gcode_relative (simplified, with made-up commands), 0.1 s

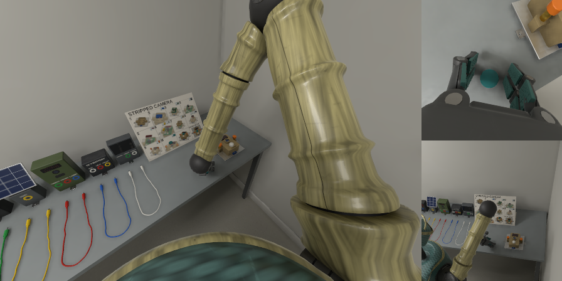R 601 -104 33, 53 -16 -83, -29 -96 0, 64. Base. Head -14 42. Camera 131 -20 653, 72 -18 -67, -24 -97 0

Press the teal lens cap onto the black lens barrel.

G91 G1 X-0.3 Y0.5 Z0.2 A0.0 B0.0 C0.5 S28.0
